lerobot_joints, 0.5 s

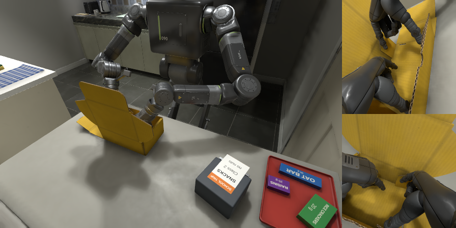R joints 40 31 -54 109 30 -69 65, 472 -43 58, -1 37 -93, 100 4 0, 71, tips 16 -12 123, 17 103 124, 6 44 74, -10 40 66, -21 39 60. L joints 47 33 -64 101 48 -58 12, 462 52 13, 1 -1 -100, -68 74 -1, 71, tips 15 13 123, 15 -103 124, 6 -43 74, -10 -40 66, -21 -39 60. Torso joints 347. Base. Camera 860 433 537, -68 -39 -62, -48 88 -3
{"right_j1.pos": 40.1, "right_j2.pos": 30.7, "right_j3.pos": -53.7, "right_j4.pos": 109.3, "right_j5.pos": 29.7, "right_j6.pos": -69.5, "right_j7.pos": 64.9, "right_grip.pos": 74, "right_thumb_x.pos": 15.9, "right_thumb_y.pos": -12.5, "right_thumb_z.pos": 122.5, "right_index_x.pos": 17.4, "right_index_y.pos": 103.2, "right_index_z.pos": 124.3, "right_middle_x.pos": 5.9, "right_middle_y.pos": 43.7, "right_middle_z.pos": 74.2, "right_ring_x.pos": -9.7, "right_ring_y.pos": 40.1, "right_ring_z.pos": 66.3, "right_little_x.pos": -21.2, "right_little_y.pos": 39.1, "right_little_z.pos": 59.6, "left_j1.pos": 47.2, "left_j2.pos": 33.1, "left_j3.pos": -63.7, "left_j4.pos": 100.8, "left_j5.pos": 48.1, "left_j6.pos": -58.3, "left_j7.pos": 11.7, "left_grip.pos": 74, "left_thumb_x.pos": 14.9, "left_thumb_y.pos": 13.0, "left_thumb_z.pos": 122.7, "left_index_x.pos": 15.2, "left_index_y.pos": -103.3, "left_index_z.pos": 124.3, "left_middle_x.pos": 6.1, "left_middle_y.pos": -43.4, "left_middle_z.pos": 74.2, "left_ring_x.pos": -9.7, "left_ring_y.pos": -40.2, "left_ring_z.pos": 66.0, "left_little_x.pos": -21.2, "left_little_y.pos": -39.3, "left_little_z.pos": 59.6, "t1.pos": 346.8, "forward.pos": 0.0, "left.pos": 0.0, "turn_left.pos": 0.0}

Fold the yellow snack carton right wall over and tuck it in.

{"right_j1.pos": 41.7, "right_j2.pos": 31.0, "right_j3.pos": -52.6, "right_j4.pos": 111.2, "right_j5.pos": 31.6, "right_j6.pos": -72.3, "right_j7.pos": 64.9, "right_grip.pos": 70, "right_thumb_x.pos": 20.2, "right_thumb_y.pos": -10.6, "right_thumb_z.pos": 123.2, "right_index_x.pos": 15.4, "right_index_y.pos": 98.8, "right_index_z.pos": 125.7, "right_middle_x.pos": 6.4, "right_middle_y.pos": 43.7, "right_middle_z.pos": 73.8, "right_ring_x.pos": -9.8, "right_ring_y.pos": 40.1, "right_ring_z.pos": 66.3, "right_little_x.pos": -20.5, "right_little_y.pos": 39.1, "right_little_z.pos": 58.8, "left_j1.pos": 46.4, "left_j2.pos": 33.1, "left_j3.pos": -64.2, "left_j4.pos": 99.8, "left_j5.pos": 47.7, "left_j6.pos": -57.6, "left_j7.pos": 11.3, "left_grip.pos": 59, "left_thumb_x.pos": 17.2, "left_thumb_y.pos": -2.8, "left_thumb_z.pos": 126.8, "left_index_x.pos": 17.0, "left_index_y.pos": -90.9, "left_index_z.pos": 126.9, "left_middle_x.pos": 6.1, "left_middle_y.pos": -43.4, "left_middle_z.pos": 74.3, "left_ring_x.pos": -9.7, "left_ring_y.pos": -40.2, "left_ring_z.pos": 66.1, "left_little_x.pos": -21.5, "left_little_y.pos": -38.6, "left_little_z.pos": 59.3, "t1.pos": 346.3, "forward.pos": 0.0, "left.pos": 0.1, "turn_left.pos": 0.0}
